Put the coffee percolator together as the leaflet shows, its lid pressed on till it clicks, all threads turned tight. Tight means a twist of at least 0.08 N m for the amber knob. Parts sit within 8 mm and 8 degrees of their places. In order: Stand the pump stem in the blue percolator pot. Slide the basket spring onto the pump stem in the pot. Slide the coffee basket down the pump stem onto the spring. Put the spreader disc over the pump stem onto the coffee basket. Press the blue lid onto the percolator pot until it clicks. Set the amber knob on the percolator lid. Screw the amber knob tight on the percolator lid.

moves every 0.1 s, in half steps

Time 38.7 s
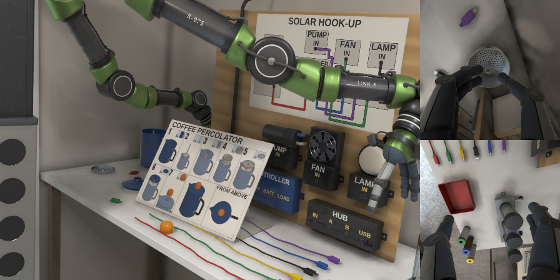C513 R604578495499600502579499562126t500425646i512574647m488574647e526507514 L506617704499600500598501519025t500522646i512480646m488479647e418544647

hold
hold
hold
L496498501
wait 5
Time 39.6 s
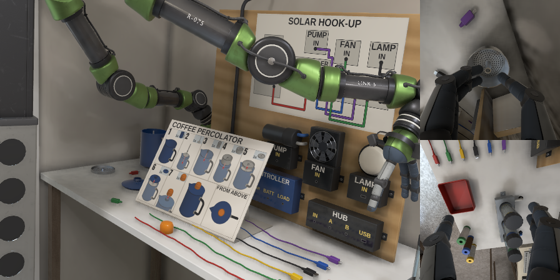C513 R604578495499600502579499562126t500425646i512574647m488574647e526507514 L507617705499600500598501519025t500522646i512480646m488479647e419544648

L493522497
L491542494499500498500
L491554494
L492548496
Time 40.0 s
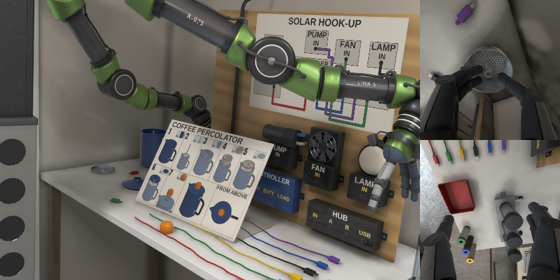C513 R604578495499600502579499562126t500425646i512574647m488574647e526507514 L507623704500600500598500519025t500522646i512480646m488479647e419543648

L493532497
hold
hold
Lt500494499i500504500m500504500
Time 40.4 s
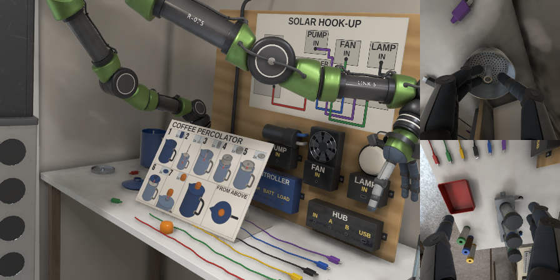C513 R604578496499600502579499562126t500425646i512574647m488574647e526507514 L506626704500600500598500519025t500522646i512480646m488479647e420542649

Lm500505500
Lt500494500i500505500m500505500
R502440499 Lt500495500i500505500m500505500
L493498497t500495500i500505500m500505500
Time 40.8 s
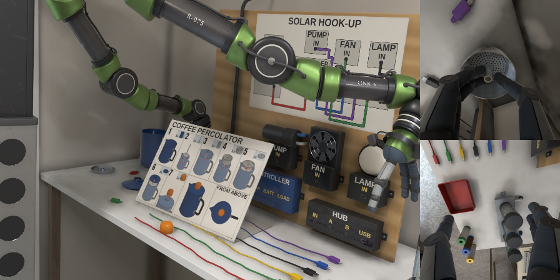C513 R604578495499600502579499562126t500425646i512574647m488574647e526507514 L506626704500600500598500519012t500515646i512485646m488485647e420542649

Lt500495500i500505500m500505500
Lt500495500i500505500m500505500
Lt500495500i500505500m500506500
Lt500499500i500501500m500502500
Lt500496498i500502499m500504498
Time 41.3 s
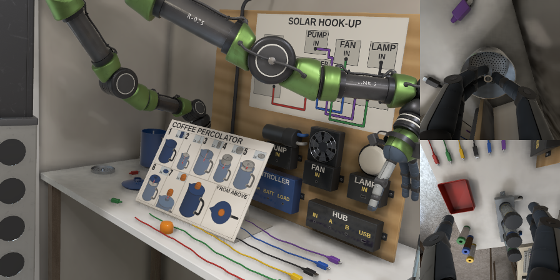C513 R604577495499600502579499562126t500425646i512574647m488574647e526507514 L506626704500600500598500519005t500511646i512489647m488489648e420542649

Lt500494497i500503498m500505497
hold
Lt500493497i500505498m500506498
hold
Lt500494498
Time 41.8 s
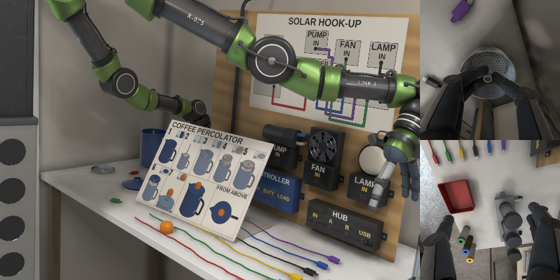C513 R604577496499600502579499562126t500425646i512574647m488574647e526507514 L506626704500600500598500519004t500510645i512489646m488489647e420542649

hold
hold
hold
L493478497
L490460500
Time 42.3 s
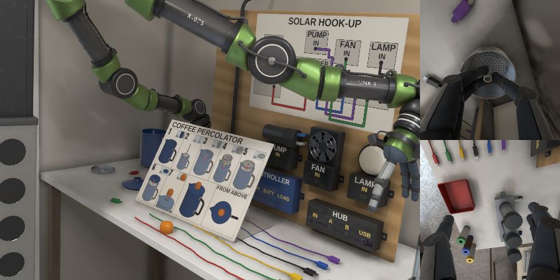C513 R604577495499600502579499562126t500425646i512574647m488574647e526507514 L506625704500600500598500519004t500510646i512489646m488489647e420543649

L481440504
L467428509
L448408517
L432392522
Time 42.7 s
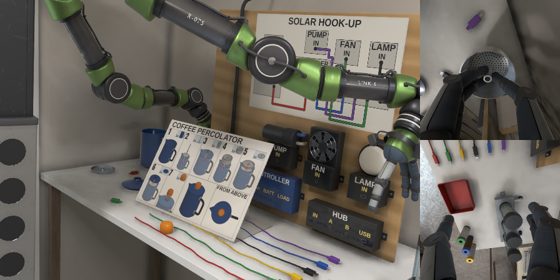C513 R604577496499600502579499562126t500425646i512574647m488574647e526507514 L502613705500600500598500518004t500510646i512489646m488489647e415546646

L417380528
L406376531
L397380535500500500500
L387388538
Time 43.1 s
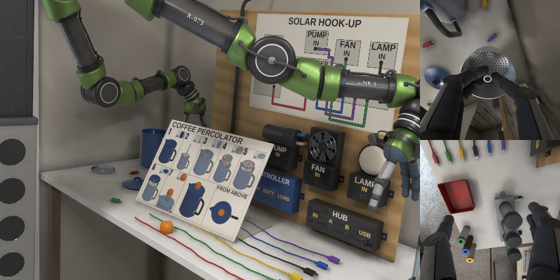C513 R604577495500600502579499562126t500425646i512574647m488574647e526506514 L488594710501600500598499519004t500510646i512489646m488489647e407550645

L374408541
L364434547
L357464554
L360488559
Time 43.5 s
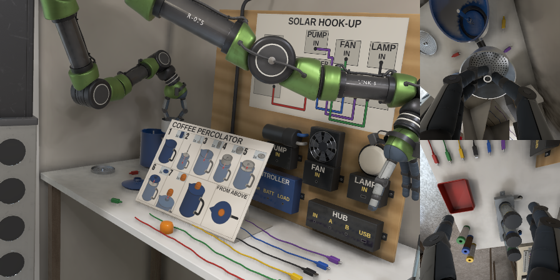C513 R605577495500600502579499562126t500425646i512574647m488574647e526506514 L468583717501600501598499519004t500510646i512489646m488489647e399553645

L379504555
L407512545
L441512528
hold
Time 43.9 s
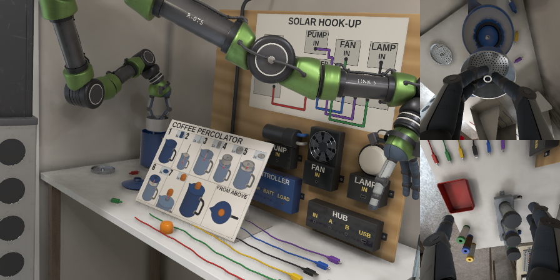C513 R605577496500600502579498562126t500425646i512574647m488574647e526506514 L454584724501600500598499518004t500510646i512489646m488489647e394553647

L486504505
R496448498497500482500
R496448498
hold
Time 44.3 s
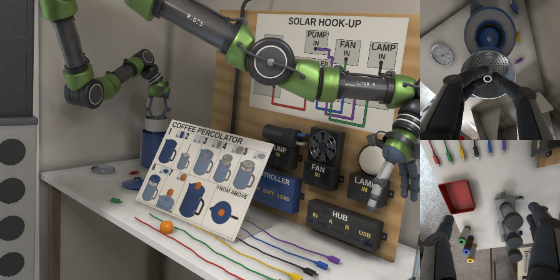C513 R603578496499600502579499562126t500425646i512574647m488574647e526507514 L453584724500600500598500518004t500510646i512489646m488489647e393553647

hold
hold
L494504502
hold
